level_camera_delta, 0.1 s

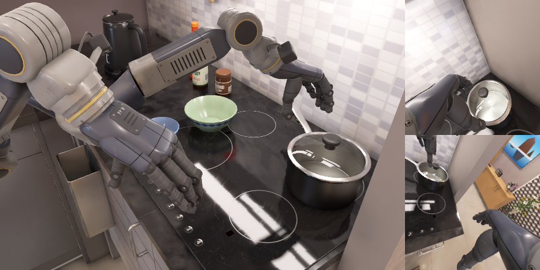R -76 328 335, 0 100 0, 98 0 -20, 96, tips 15 -12 123, 21 106 124, 4 106 125, -13 107 122, -28 104 102. L 213 371 587, 21 97 -14, -91 14 -39, 80, tips 15 1 124, 21 -94 126, 4 -95 125, -12 -95 122, -28 -95 107. Camera 576, -1 58 81, 100 2 0

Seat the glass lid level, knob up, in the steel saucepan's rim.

R500500500500500500500 L456498502500500501501t500500500i500500500m500500500r500500500l500500501
